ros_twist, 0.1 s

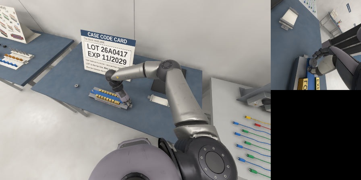R 393 -4 56, 1 0 -100, -89 -45 -1, 32, tips 12 17 104, 20 62 105, 5 61 105, -8 35 50. Base. Head -10 59. Camera 118 -13 645, 51 -9 -86, -18 -98 0

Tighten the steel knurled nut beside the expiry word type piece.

twist: {linear: {x: 0.001, y: 0.005, z: -0.001}, angular: {x: 0.02, y: 0.03, z: 1.93}}
gripper: {position: 0.033}
thumb: {thumb_x: 0.000, thumb_y: 0.000, thumb_z: 0.000}
index: {index_x: 0.000, index_y: 0.000, index_z: 0.000}
middle: {middle_x: 0.000, middle_y: 0.000, middle_z: 0.000}
ring: {ring_x: 0.000, ring_y: 0.000, ring_z: 0.000}
cmd_vel: {linear: {x: 0.000, y: 0.000}, angular: {z: 0.00}}
head: {pan: 0.00, tilt: 0.00}
